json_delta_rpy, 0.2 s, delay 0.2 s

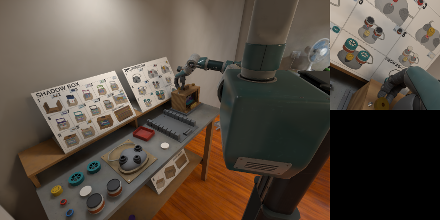R 323 -633 1034, -1 -3 -100, 78 -62 1, 18, tips 16 30 124, 24 64 125, 6 63 125, -10 43 56, -22 42 51. Base. Camera 168 385 1447, 22 -84 -50, -97 -23 -4

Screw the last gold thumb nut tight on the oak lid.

{"arm": {"grip": 0.03, "thumb": {"thumb_x": -1.5, "thumb_y": -0.5, "thumb_z": 0.8}, "index": {"index_x": -0.1, "index_y": -1.0, "index_z": -0.7}, "middle": {"middle_x": -0.7, "middle_y": 1.6, "middle_z": 1.0}}}
